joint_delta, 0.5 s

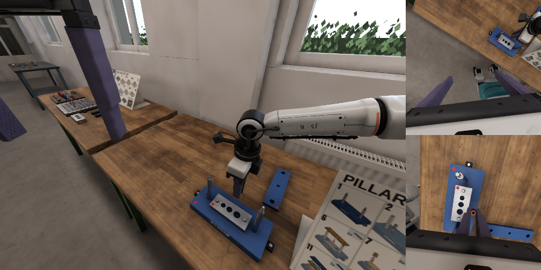R joints 108 29 -115 98 -76 73 10, 465 -127 96, 0 -1 -100, 80 -60 0, 15. L joints 157 36 -114 98 144 -104 56, 328 178 429, 0 0 -100, 0 -100 0, 128. Torso joints 399. Base. Camera 159 -2 528, 84 -2 -55, -2 -100 0

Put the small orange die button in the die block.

R482432514499494486569485 L500501500500500500500500 B500500500
